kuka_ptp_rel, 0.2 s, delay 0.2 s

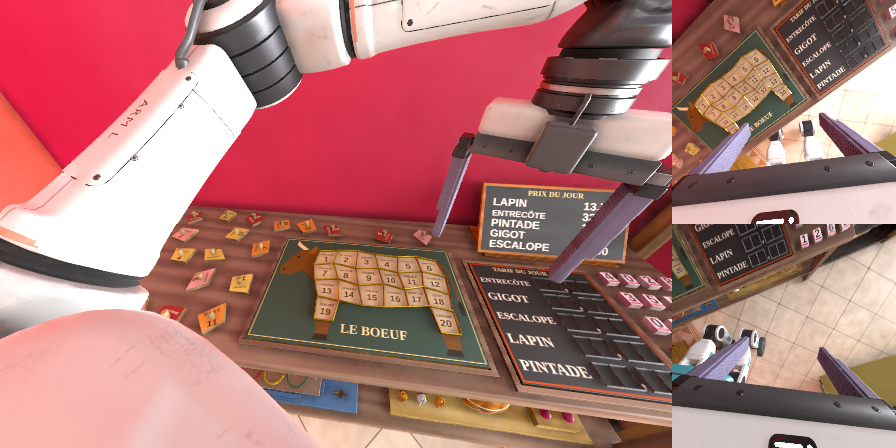R joints -5 115 31 109 -57 103 -149, 335 -382 269, 0 0 -100, 0 -100 0, 128. L joints 121 11 -94 78 119 -98 68, 440 10 260, 0 0 -100, 0 -100 0, 128. Torso joints 266. Base. Head 36 38. Camera 140 51 467, 64 46 -62, 59 -81 0

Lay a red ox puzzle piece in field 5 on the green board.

L: PTP_REL {A1 -0.94, A2 1.36, A3 -0.47, A4 0.40, A5 -1.35, A6 0.51, A7 -1.76}
L: GRIP(88.0)
